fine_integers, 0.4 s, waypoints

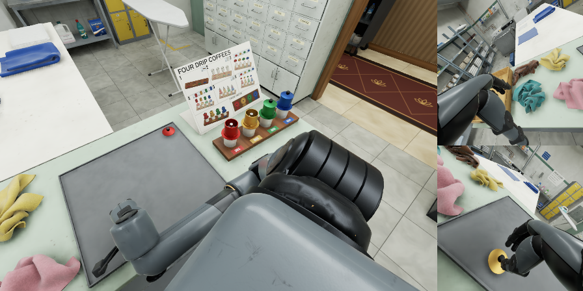R 410 -43 67, 4 0 -100, 99 -13 4, 27, tips 17 25 124, 25 69 125, 6 69 125, -13 41 66. L 429 466 364, 0 0 -100, -98 -19 0, 96, tips 17 13 122, 29 -106 123, 6 -107 125, -18 -107 121. Base. Head -52 50. Camera 97 -60 660, 39 -50 -77, -79 -62 0
41001,-4256,6706,23405,20514,450,2680,1657,2528,12387,2548,6863,12495,560,6852,12481,-1314,4055,6636,42938,46596,36355,24144,-20010,-10,9600,1695,1268,12195,2906,-10599,12349,560,-10691,12459,-1799,-10700,12100,0,0,0,-9058,8807

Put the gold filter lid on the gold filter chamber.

40837,-4222,4250,23412,20517,465,1983,1657,3027,12287,2548,6563,12395,560,6652,12381,-1336,4067,6586,42931,46558,36375,24145,-20012,-12,9600,1695,1268,12195,2906,-10599,12348,560,-10691,12459,-1799,-10700,12100,1,-12,0,-9052,8806
